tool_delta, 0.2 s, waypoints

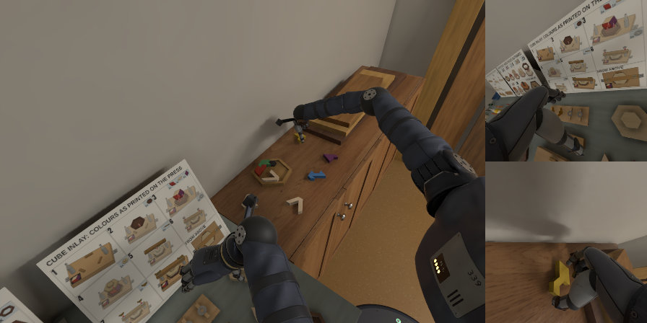R 226 804 1075, 22 98 1, -5 0 100, 48, tips 15 4 124, 15 90 126, 6 44 75, -10 40 66, -21 39 60. L -111 596 278, 0 100 0, 99 0 -10, 96, tips 15 12 123, 21 -106 124, 4 -106 125, -13 -107 122, -28 -104 102. Camera 1651, -5 66 75, 100 8 0

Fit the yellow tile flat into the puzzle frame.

R501500507500500500492t500505500i500493500m500500500r500500500l500500500 L500500500
